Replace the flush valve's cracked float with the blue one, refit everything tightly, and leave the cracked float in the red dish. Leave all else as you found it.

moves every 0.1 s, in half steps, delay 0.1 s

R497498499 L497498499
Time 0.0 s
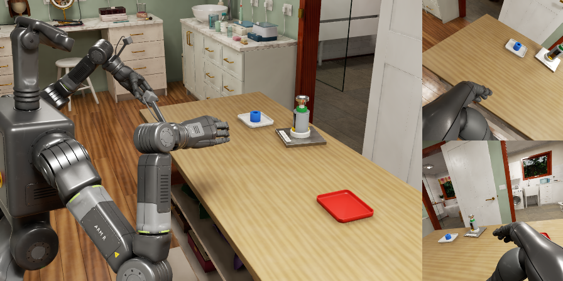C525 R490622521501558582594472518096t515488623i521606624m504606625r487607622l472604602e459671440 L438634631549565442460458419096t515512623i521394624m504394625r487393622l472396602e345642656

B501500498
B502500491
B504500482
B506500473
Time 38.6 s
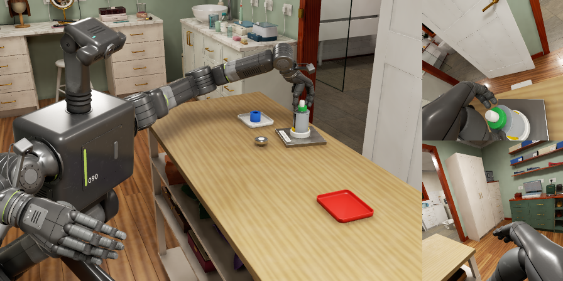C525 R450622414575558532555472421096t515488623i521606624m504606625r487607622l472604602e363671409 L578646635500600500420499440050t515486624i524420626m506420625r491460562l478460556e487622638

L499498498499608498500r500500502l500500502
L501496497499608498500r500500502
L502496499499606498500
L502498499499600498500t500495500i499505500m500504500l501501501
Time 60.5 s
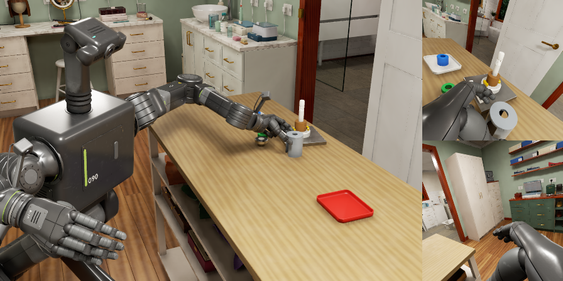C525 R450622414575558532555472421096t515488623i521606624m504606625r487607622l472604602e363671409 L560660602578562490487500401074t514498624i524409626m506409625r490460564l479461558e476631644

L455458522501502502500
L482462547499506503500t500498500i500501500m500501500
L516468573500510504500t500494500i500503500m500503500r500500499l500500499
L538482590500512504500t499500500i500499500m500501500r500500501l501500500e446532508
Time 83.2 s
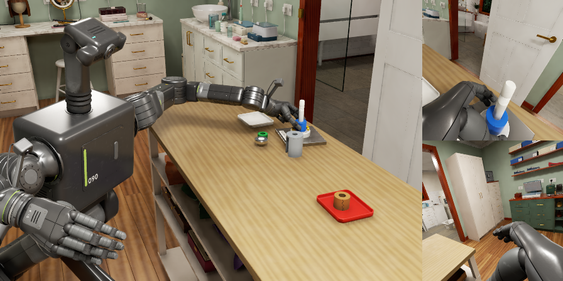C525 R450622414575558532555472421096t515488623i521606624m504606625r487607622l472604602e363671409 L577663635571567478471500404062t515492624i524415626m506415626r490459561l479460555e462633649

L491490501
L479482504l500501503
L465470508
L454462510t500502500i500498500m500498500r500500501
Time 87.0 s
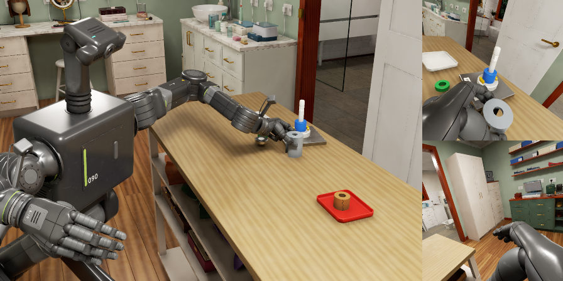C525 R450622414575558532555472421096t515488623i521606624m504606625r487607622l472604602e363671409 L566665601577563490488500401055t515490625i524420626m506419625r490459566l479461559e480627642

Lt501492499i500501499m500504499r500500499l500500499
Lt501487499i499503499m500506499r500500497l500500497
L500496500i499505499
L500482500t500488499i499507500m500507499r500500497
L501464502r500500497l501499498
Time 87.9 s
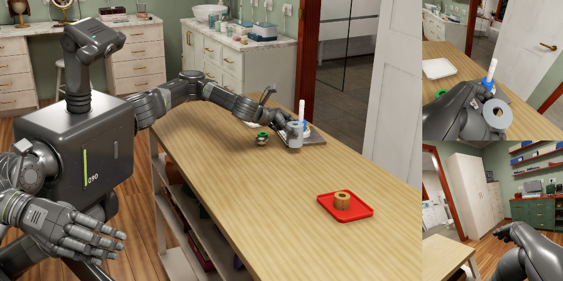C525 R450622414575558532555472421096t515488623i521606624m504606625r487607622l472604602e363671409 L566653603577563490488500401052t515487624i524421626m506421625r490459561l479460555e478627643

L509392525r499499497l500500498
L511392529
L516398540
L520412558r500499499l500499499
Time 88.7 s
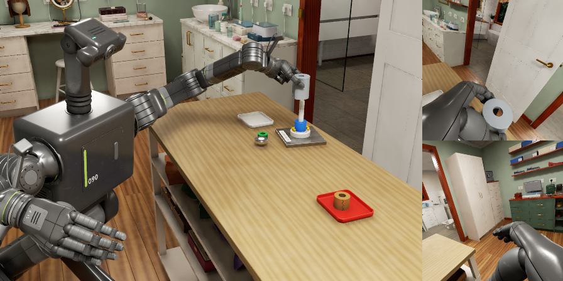C525 R450622414575558532555472421096t515488623i521606624m504606625r487607622l472604602e363671409 L573619624577563490487500401052t515488624i524421626m506421625r490458557l478459552e477627643

L517548546
L506562517
L500572500
L498570497
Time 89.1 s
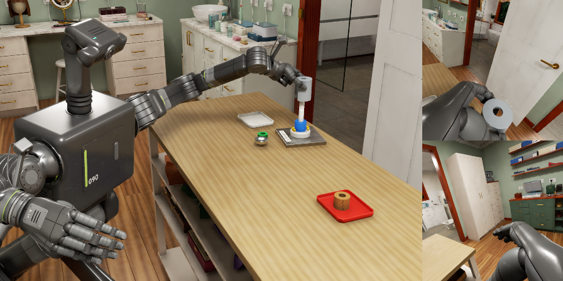C525 R450622414575558532555472421096t515488623i521606624m504606625r487607622l472604602e363671409 L578628635577563490487500401052t515488624i524421626m506421625r490457556l478458551e473630645

L498560497
L499544498
L499522498
hold
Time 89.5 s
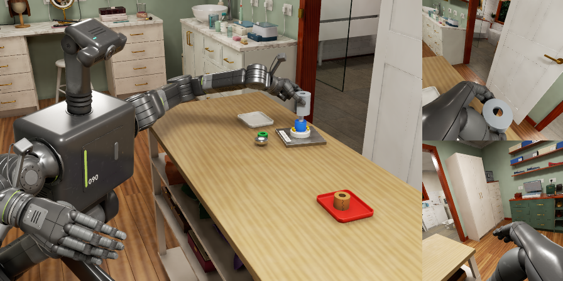C525 R450622414575558532555472421096t515488623i521606624m504606625r487607622l472604602e363671409 L577640635578562490488500401052t515488624i524421626m506421625r490457556l478458551e469632647

L501498497
hold
hold
L500502500
L500506500
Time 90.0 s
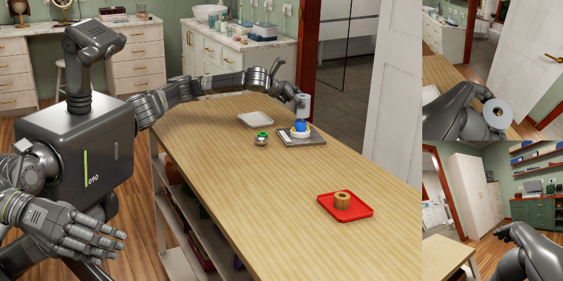C525 R450622414575558532555472421096t515488623i521606624m504606625r487607622l472604602e363671409 L577642635577562490488500401052t515488624i524421626m506421625r490457556l478458551e468632647

L500510500499498498500
L502510499e499508498
L502510499
L501508497
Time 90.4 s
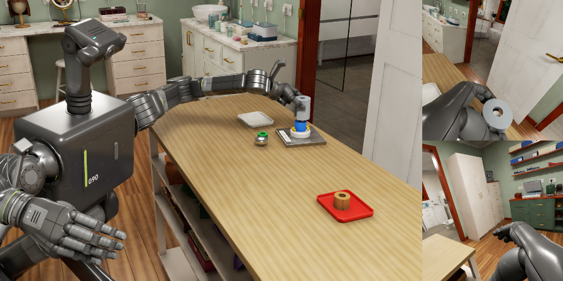C525 R450622414575558532555472421096t515488623i521606624m504606625r487607622l472604602e363671409 L578644635578562491488499401052t515488624i524421626m506421625r490457556l478458551e468632647

L499510498
L499510498
L499510498
L501510497
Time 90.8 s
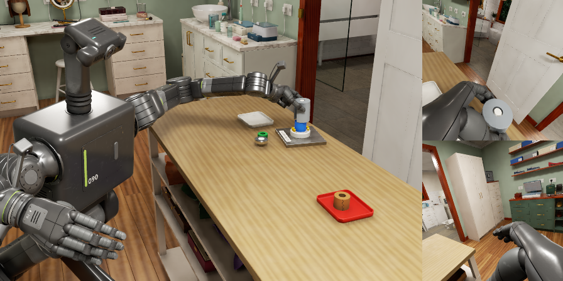C525 R450622414575558532555472421096t515488623i521606624m504606625r487607622l472604602e363671409 L577647635578562491488500401052t515488624i524421626m506421625r490457556l478458551e468633647

L502508499
L502508499
L499510498
L499510498
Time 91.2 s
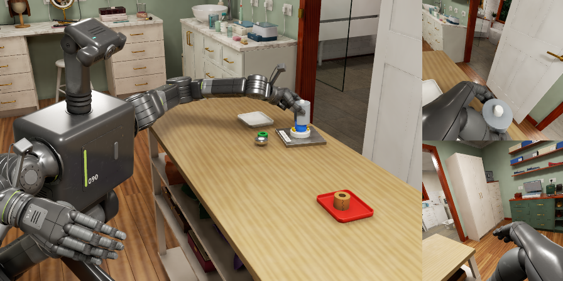C525 R450622414575558532555472421096t515488623i521606624m504606625r487607622l472604602e363671409 L578649635578562491488500401052t515488624i524421626m506421625r490457556l478458551e467633647

L502510499
L502510499
L499510498
L499510498
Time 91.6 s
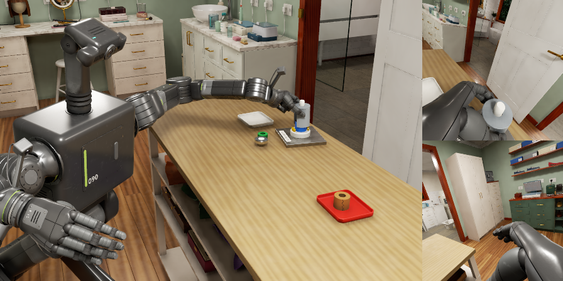C525 R450622414575558532555472421096t515488623i521606624m504606625r487607622l472604602e363671409 L578651635578562491488500401051t515488624i524421626m506421625r490457556l478458551e467633647

L502510499
L502508499
L501508497
L501510497
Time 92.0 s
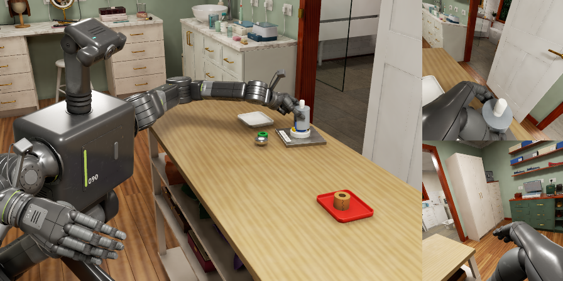C525 R450622414575558532555472421096t515488623i521606624m504606625r487607622l472604602e363671409 L578653635578562491488500401051t515488624i524421626m506421625r490457556l478458551e467633647

L500510500
L500508500
hold
L501502497
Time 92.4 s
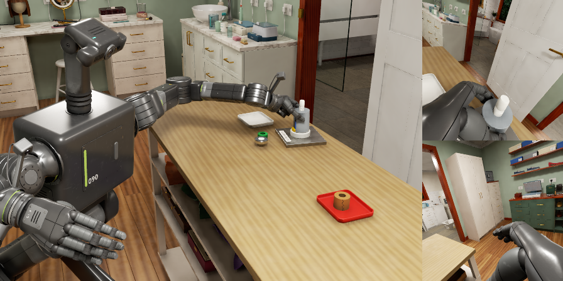C525 R450622414575558532555472421096t515488623i521606624m504606625r487607622l472604602e363671409 L578656635578562491488500401051t515488624i524421626m506421625r490457556l478458551e467633647

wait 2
Lt500491499i500504499m500505499
L502496499t500497500i500502500m500502500
Lt500501500i500499500m500499500
L499494498t500501500
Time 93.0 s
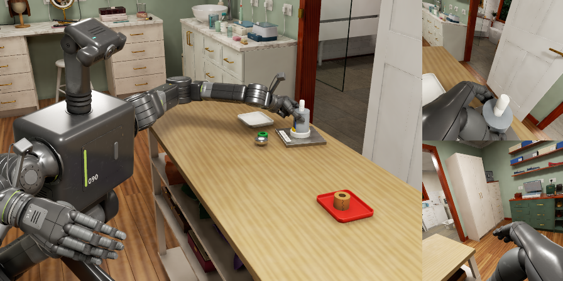C525 R450622414575558532555472421096t515488623i521606624m504606625r487607622l472604602e363671409 L578656635578562491488500401052t515488624i524421625m506421625r490457556l478458551e467633647

L487488499t500501500i500498500m500498500
L472480501t500502500i500497500m500497500
L456470505t501505500i500493500m500494500r500501501l500501501e462524507
L444464505501502502500t501499500i500499500m500499500r500502503e453528508
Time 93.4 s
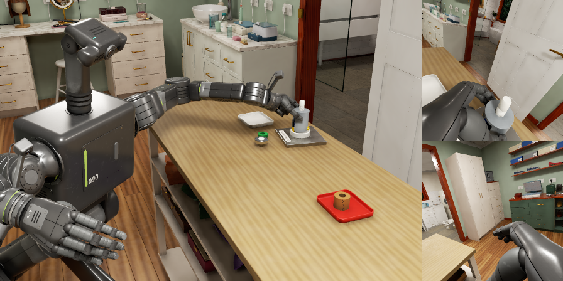C525 R450622414575558532555472421096t515488623i521606624m504606625r487607622l472604602e363671409 L575654635578562491489500401056t514490624i524419626m506419625r490457556l478458551e464634648

L441466504503506505500m500501500r500502506l501502505
L447478505506510510500t500496500i500503500r500500505l501501504
L460492504511516517500r500500503
L473506503514522522500r500500502l501502503
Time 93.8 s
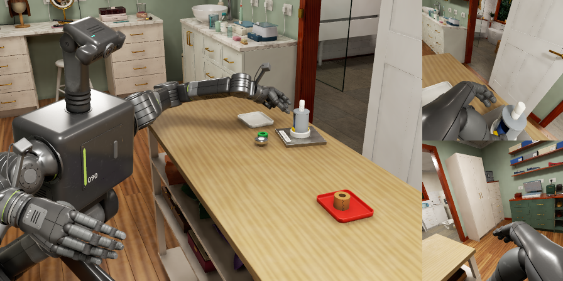C525 R449622414575558532555472421096t515488623i521606624m504606625r487607622l472604602e363671410 L563648637575565489485501401057t515490624i524417626m506417625r490459561l479460555e455638650

L482512502513524525500r500500502
L483516504514522526500r500500502l500501503
L482516502514522526500r500500502
L484518501514524526500r500500502
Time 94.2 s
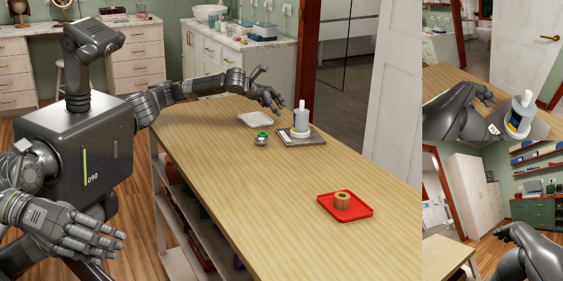C525 R450622414575558532555472421096t515488623i521606624m504606625r487607622l472604602e363671409 L558651638561578485468507405056t515489624i524418626m506418625r490459564l479462558e450638650

L484516501514524526500l500499501
L484516501516524525500r500500501
L484516501515524524500e496496500
L484518501513524525500e502496499
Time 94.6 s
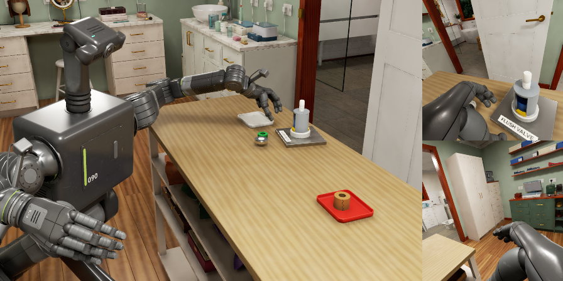C525 R450622414575558532555472421096t515488623i521606624m504606625r487607622l472604602e363671409 L554654638545588485453509412056t515489624i524418626m506418625r490459565l479461559e449635651

L484516501514522526500
L484516501514522526500
L486518500514524526500
L486518500515524524500
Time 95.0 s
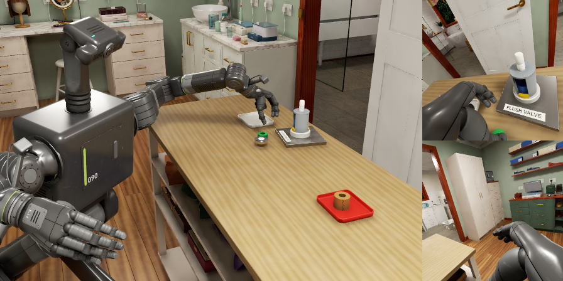C525 R449622414575558532555472421096t515488623i521606624m504606625r487607622l472604602e363671409 L549658639526596489437508422056t515489624i524418626m506418625r490459566l478461559e449634651

L485518498515522524500
L485516498512520523500
L490512499509516518500
L494508499507510512500
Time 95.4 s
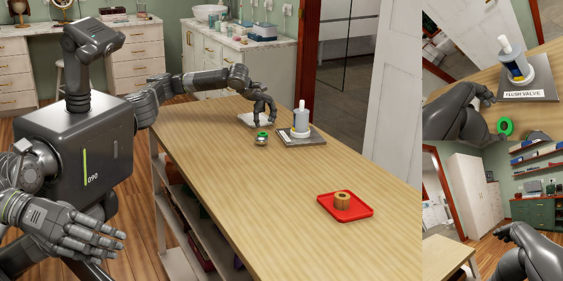C525 R450622414575558532555472421096t515488623i521606624m504606625r487607622l472604602e363671410 L545663640505600497423502436056t515489624i524418626m506418625r490459566l478461559e450631651

L496502498503506505500
L499498498501502502500
hold
hold
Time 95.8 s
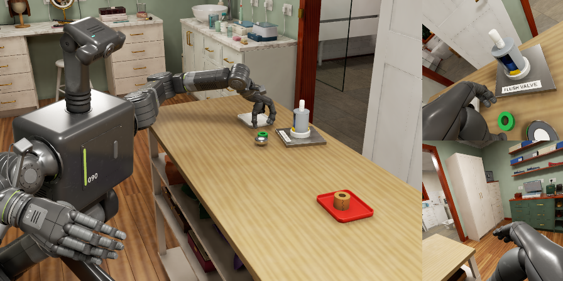C525 R450622414575558532555472421096t515488623i521606624m504606625r487607622l472604602e363671409 L543664640500600500420500440056t515489624i524418626m506418625r490459566l478461559e450630651

L501510497t500498500i500502500m500502500
L501522497t500496500e497508499
L502532499t500498500m500502500
L503534498t500495500i500503500m500503500
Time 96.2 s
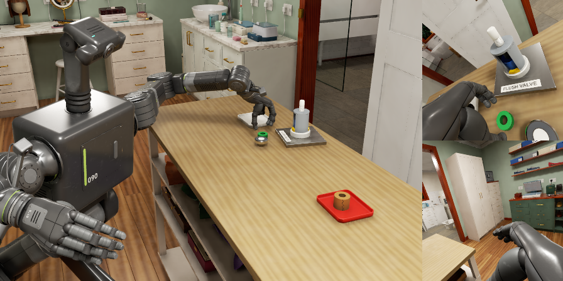C525 R449622414575558532555472421096t515488623i521606624m504606625r487607622l472604602e363671409 L543667640500600500420500440053t515487624i524419626m506419625r490459566l478461559e450630651

L502532499t499500500i500501500m500501500
L499526498t500498500i500503500m500503500
L499514498t500496500i500505500m500505500
L501506497
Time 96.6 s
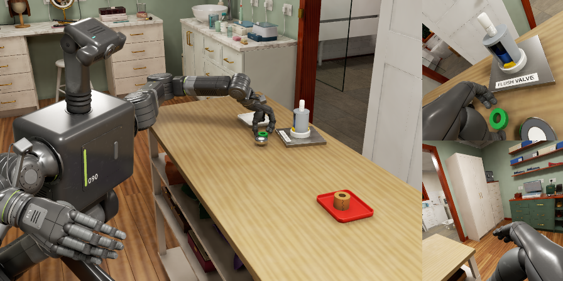C525 R450622414575558532555472421096t515488623i521606624m504606625r487607622l472604602e363671409 L544674640500600500420500440049t515485624i524421626m506421625r490459566l478461559e449631651

Lt500496500i500506500m500505500
Lt500496500i500506500m500505500
Lt500496500i500506500m500505500
Lt500496500i500506500m500505500
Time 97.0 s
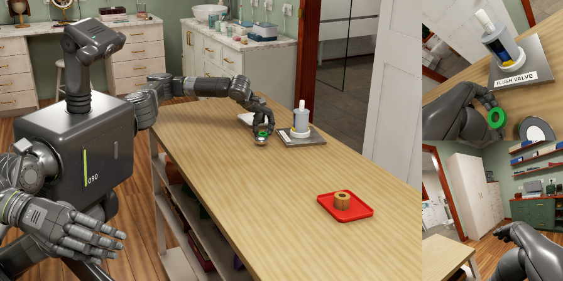C525 R450622414575558532555472421096t515488623i521606624m504606625r487607622l472604602e363671409 L544675640500600500420500440037t515480624i524428626m506428625r490459566l478461559e449631651

Lt500496500i500506500m500505500
Lt500501500i500501500m500505500
Lt500498499i500503499m500501499
Lt501491498i499505498m500502498
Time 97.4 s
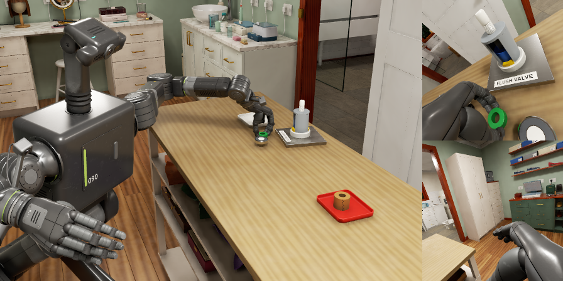C525 R450622414575558532555472421096t515488623i521606624m504606625r487607622l472604602e363671409 L544674640500600500420500440031t515479625i524433626m506433626r490459566l478461559e449631651

Lt501484497i499508498m500504498r500500497l501500497
Lt501482496i499508498m500506498
L502496499500498500500i499509498m500507498
L502482499r500500497l501500498
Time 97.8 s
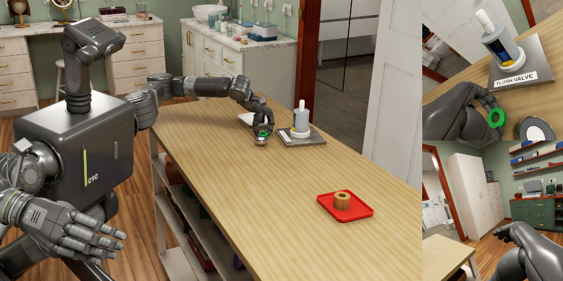C525 R450622414575558532555472421096t515488623i521606624m504606625r487607622l472604602e363671409 L544675640500600500420500440029t515477624i524433626m506433625r490459563l479461557e449631651

L503464498500496500500i498510498l500500498
L505448497500488500500t502483496i498510497r500500497l500500498
L510438496500478500500r500500497l500500498
L514434496500468500500t503482496i499511497l500499498e548496493
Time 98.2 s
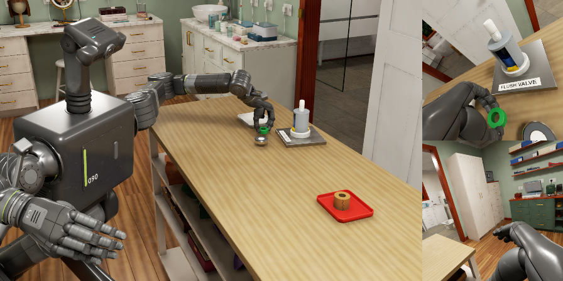C525 R449622414575558532555472421096t515488623i521606624m504606625r487607622l472604602e363671409 L544668640500600500423500436029t514477624i524433626m507433625r490460561l479461555e451630651

L516436495500462500500m499507498r500499497l500499498
L517438496500460500500
L517440496501462502500
L516436495501462502500r499499499l500499499
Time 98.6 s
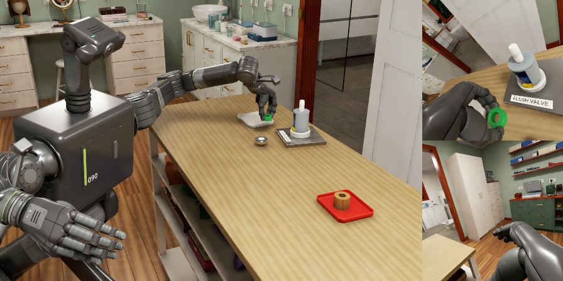C525 R450622414575558532555472421096t515488623i521606624m504606625r487607622l472604602e363671410 L547657639501600500438500421029t515477624i525433626m506433625r491459558l479460553e462628649

L516440495501462502500
L512456497502472499500
L508474497502486499500i498511497r500499499l500499499
L502484499500492500500
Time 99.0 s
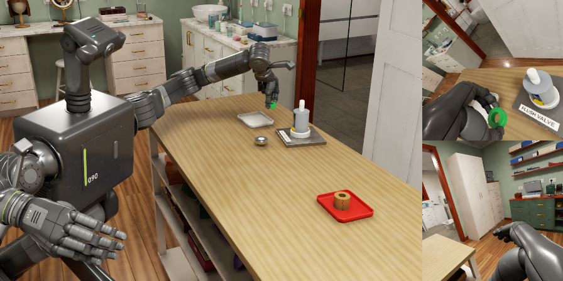C525 R450622414575558532555472421096t515488623i521606624m504606625r487607622l472604602e363671409 L550644639500600500463500407028t515477624i525433626m506434625r490458557l478459552e474625645

Re499500498 L501484502500492500500e510488496
Re499502498 L503484501500490500500e507478496
Re499500498 L505486497501492502500e507474496
L504486495500492500500e506474494
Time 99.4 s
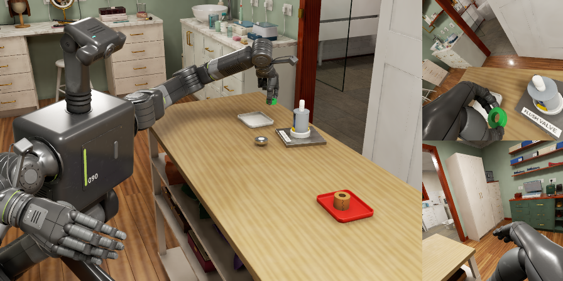C525 R450622414575558532555472421096t515488623i521606624m504606625r487607622l472604602e363671409 L551641639500600500470500405028t515477624i525433626m506434625r490457556l478458551e476622644

L503486498500492500500e504476495
L503484498502490499500e506472494
L504484500500490500500e506470494
L508484497500488500500e505462492
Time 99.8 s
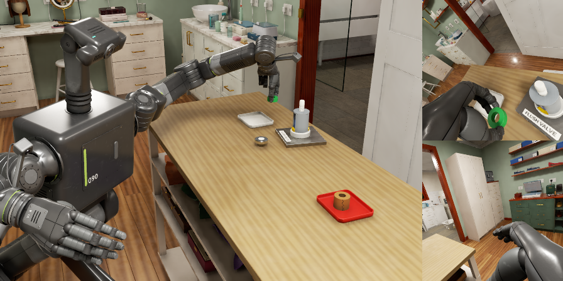C525 R450622414575558532555472421096t515488623i521606624m504606625r487607622l472604602e363671409 L551638639500600500476500403028t515477624i525433626m506434625r490457556l478458551e477617643

L510484496500488500500e508466490
L508484495500488500500e510470489
L510482496500488500500e511474488
L510482496500488500500
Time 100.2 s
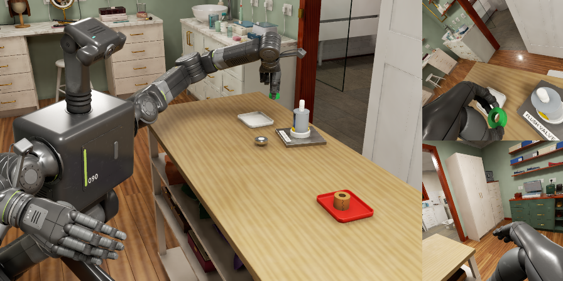C525 R450622414575558532555472421096t515488623i521606624m504606625r487607622l472604602e363671409 L553635639500600500485500401028t515477624i525433626m506434625r490457556l478458551e479610641

L514482496500484500500e513452480
L523478495500476500500e520422464
L532474494502468499500e531408445
L542478492502464499500e546414426
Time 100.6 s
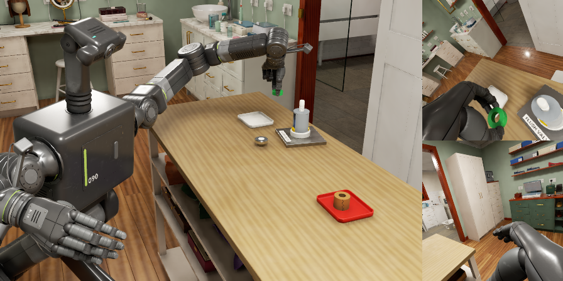C525 R450622414575558532555472421096t515488623i521606624m504606625r487607622l472604602e363671409 L556632638500600500494500400028t515477624i525433626m506434625r490457556l478458551e482599636

L551484491500462500500e562434411
L559490489500462500500e575466402
L560498490500464500500
L552506493500468500500
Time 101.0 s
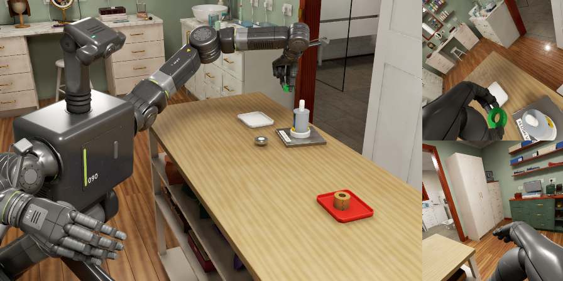C525 R450622414575558532555472421096t515488623i521606624m504606625r487607622l472604602e363671409 L567628636500600500524500403028t515477624i525433626m506434625r490457556l478458551e494586618

L543508497501472497500
L533514496501478497500
L519524497502486499500
L509528499502492499500
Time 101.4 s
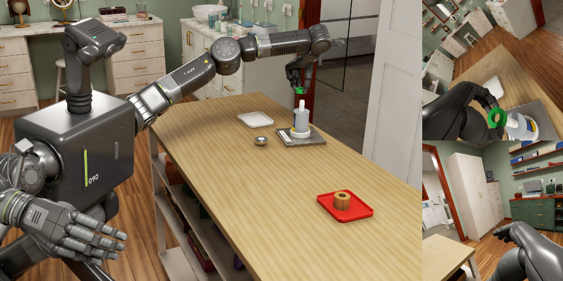C525 R450622414575558532555472421096t515488623i521606624m504606625r487607622l472604602e363671409 L577630635500600500543499410028t515477624i525433626m506434625r490457556l478458551e510593601

L503516501
hold
L497496502500500500500
hold
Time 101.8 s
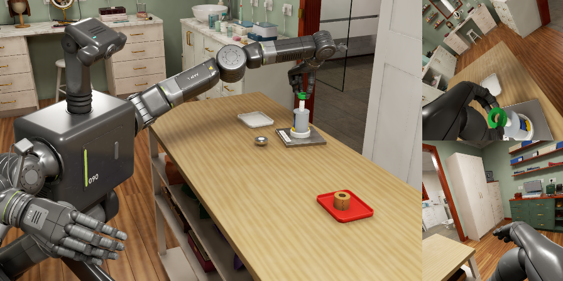C525 R450622414575558532555472421096t515488623i521606624m504606625r487607622l472604602e363671409 L578635634501600500546500411028t515477624i525433626m506434625r490457556l478458551e512596598

hold
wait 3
L496496500
hold
hold
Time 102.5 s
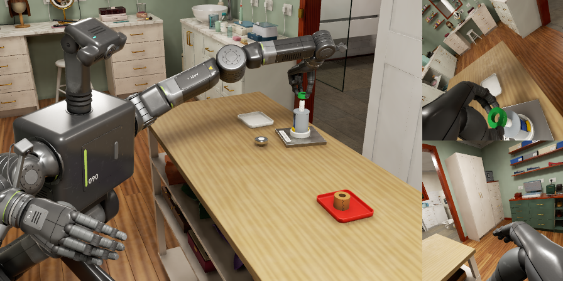C525 R450622414575558532555472421096t515488623i521606624m504606625r487607622l472604602e363671409 L578634635500600500546500411028t515477624i525433626m506434625r490457556l478458551e512596598

hold
hold
L497504499
L497508499498500501500
L497508499
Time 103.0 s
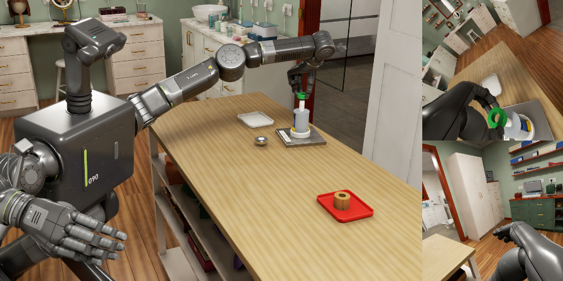C525 R450622414575558532555472421096t515488623i521606624m504606625r487607622l472604602e363671409 L578635635500600500546500411028t515477624i525433626m506434625r490457556l478458551e512596599

L497508499
L497508499i497512497m501506498
L498508501
L500508500
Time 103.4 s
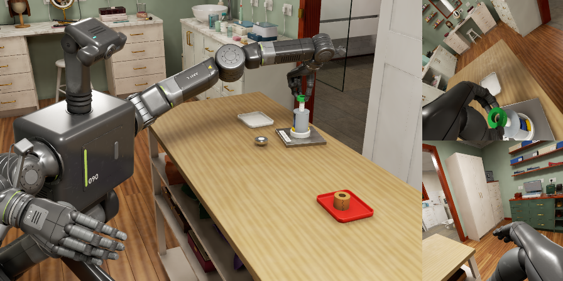C525 R450622414575558532555472421096t515488623i521606624m504606625r487607622l472604602e363671409 L577637635500600499546500411028t515477624i524433626m506434625r490457556l478458551e511596600

L499508498
L497508499
L497508499
L497508499
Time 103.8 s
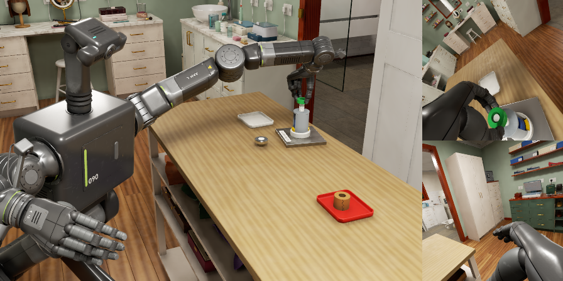C525 R450622414575558532555472421096t515488623i521606624m504606625r487607622l472604602e363671409 L577640635500600499546500411029t515477624i523433626m507434625r490457556l478458551e511597601

L497508499
L498508501
L498508501
L499508498
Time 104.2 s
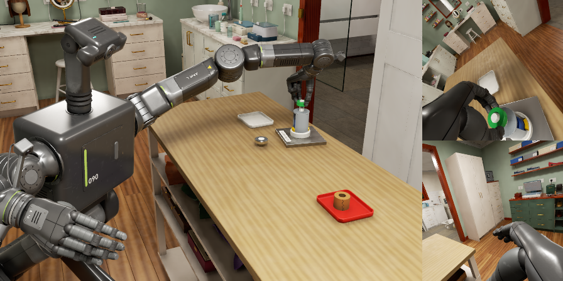C525 R450622414575558532555472421096t515488623i521606624m504606625r487607622l472604602e363671409 L577642635500600499546500411029t515477624i523433626m507434625r490457556l478458551e511597602

L499508498
L499510498
L497510499
L497508499
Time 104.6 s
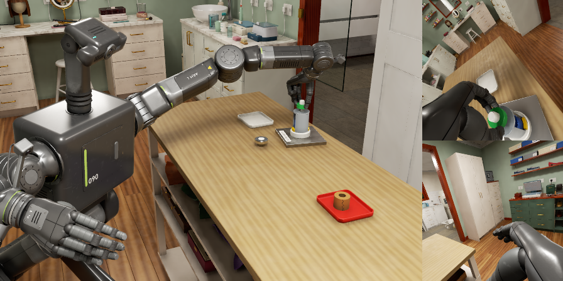C525 R450622414575558532555472421096t515488623i521606624m504606625r487607622l472604602e363671409 L578644635500600499546500411029t515477624i523433626m507434625r490457556l478458551e511598603

L498506501
hold
hold
hold
L500500500
